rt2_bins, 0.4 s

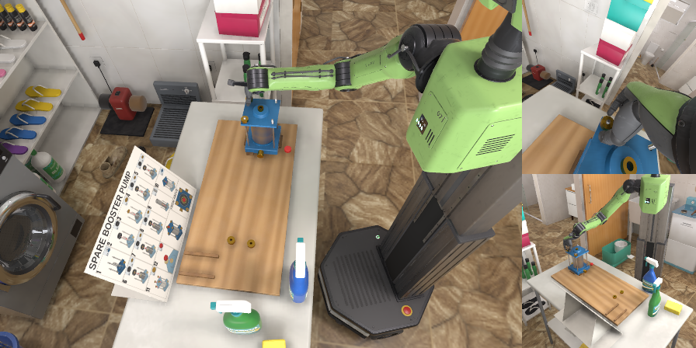R 459 -530 209, 21 -7 -97, -29 -96 0, 21, tips 15 22 124, 15 72 125, 7 44 74, -10 40 66. Base. Camera 532 426 1169, -5 -54 -84, -98 19 -7

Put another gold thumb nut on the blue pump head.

0 139 152 160 131 128 138 191 128 128 128 128 128 128 128 128 128 128 128 128 128 128 128
